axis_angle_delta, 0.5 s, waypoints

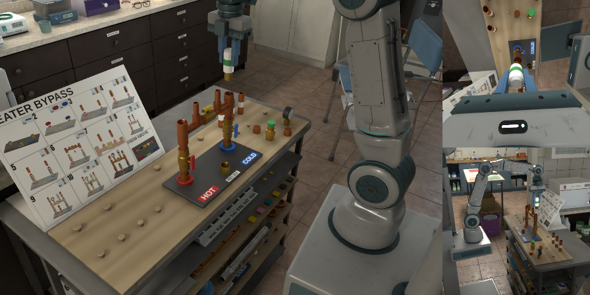R 518 -131 318, 0 0 -100, -99 11 0, 28. Base. Camera 55 705 696, 41 -71 -58, -86 -51 2

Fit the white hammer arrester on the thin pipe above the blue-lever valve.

position: 0.1 5.7 0.4; rotation: 0.43 0.29 0.85 0.6; gripper: 0.0
base: 0.0 0.0 0.0
